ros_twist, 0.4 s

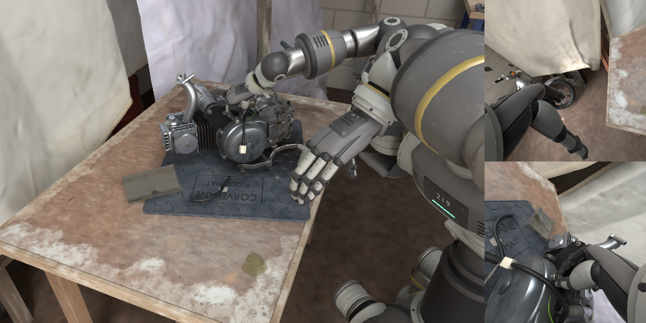R 368 -611 193, -14 -34 -93, 92 -39 0, 0, tips 14 31 106, 19 50 105, 5 37 56, -9 35 50, -18 34 45. L 469 -50 392, 0 0 -100, -100 0 0, 81, tips 13 10 103, 18 -89 104, 3 -90 105, -11 -90 102, -24 -88 86. Camera 749 296 739, -32 -74 -59, -92 40 0

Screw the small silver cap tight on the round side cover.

right_twist: {linear: {x: 0.001, y: 0.001, z: 0.000}, angular: {x: 0.02, y: 0.01, z: -0.13}}
right_gripper: {position: 0.000}
right_thumb: {thumb_x: 0.013, thumb_y: 0.000, thumb_z: -0.001}
right_index: {index_x: 0.000, index_y: 0.000, index_z: 0.000}
right_middle: {middle_x: 0.000, middle_y: 0.000, middle_z: 0.000}
right_ring: {ring_x: 0.000, ring_y: 0.000, ring_z: 0.000}
right_little: {little_x: 0.000, little_y: 0.000, little_z: 0.000}
left_twist: {linear: {x: 0.000, y: 0.000, z: 0.000}, angular: {x: 0.00, y: 0.00, z: 0.00}}
left_gripper: {position: 0.081}
left_thumb: {thumb_x: 0.000, thumb_y: 0.000, thumb_z: 0.000}
left_index: {index_x: 0.000, index_y: 0.000, index_z: 0.000}
left_middle: {middle_x: 0.000, middle_y: 0.000, middle_z: 0.000}
left_ring: {ring_x: 0.000, ring_y: 0.000, ring_z: 0.000}
left_little: {little_x: 0.000, little_y: 0.000, little_z: 0.000}
